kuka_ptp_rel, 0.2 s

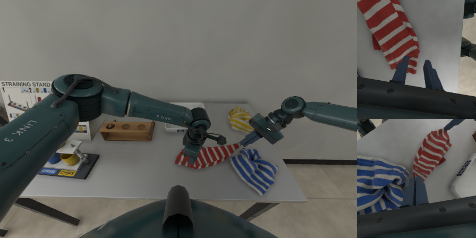R joints 88 63 -109 90 126 -62 40, 449 -272 125, -8 56 -82, 50 74 46, 2. L joints 90 1 -112 86 -89 68 -30, 406 -62 87, 0 0 -100, -91 42 0, 31. Torso joints 491. Base. Head 0 43. Camera 112 0 574, 73 0 -68, 0 -100 0

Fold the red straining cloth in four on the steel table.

R: GRIP(3.9)
L: PTP_REL {A1 -0.72, A2 -0.13, A3 -0.49, A4 -0.40, A5 -0.56, A6 -0.55, A7 -0.08}
L: GRIP(34.9)
